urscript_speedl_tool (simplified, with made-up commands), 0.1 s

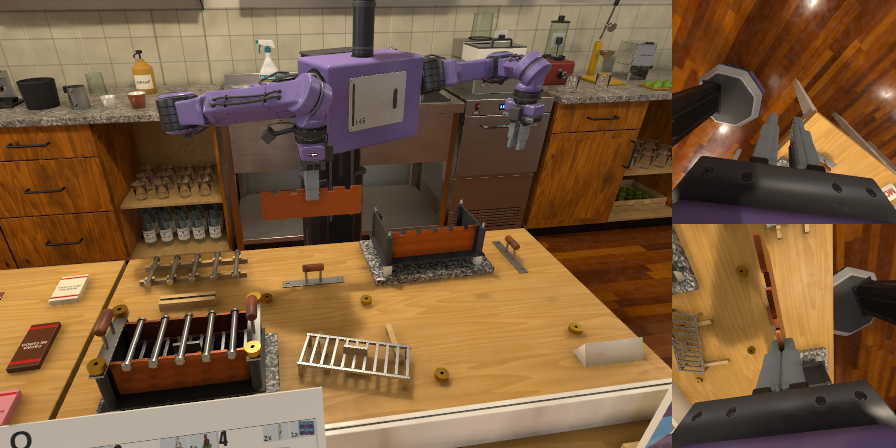R -54 414 867, 0 100 0, -16 0 99, 5. L 527 423 1220, 0 100 0, 59 0 -81, 18. Base. Camera 636, 0 49 87, 100 0 0

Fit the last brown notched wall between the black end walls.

right: speedl(in_tool([-0.269, 0.063, -0.025, 0.01, 0.03, -0.03]), a=5)
right: rq_move(255)
left: speedl(in_tool([0.000, 0.000, 0.000, 0.00, 0.00, 0.00]), a=5)
left: rq_move(205)
set_base([0.000, 0.000, 0.00])
